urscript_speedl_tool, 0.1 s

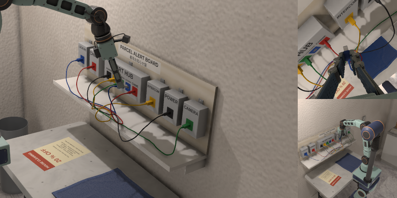R -70 652 1598, 34 94 8, 17 3 -99, 15. Base. Camera 835, 3 41 91, 100 -7 0

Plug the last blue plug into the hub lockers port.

speedl(in_tool([-0.026, -0.126, -0.027, 0.23, -0.06, -0.68]), a=5)
rq_move(255)
set_base([0.000, 0.000, 0.00])
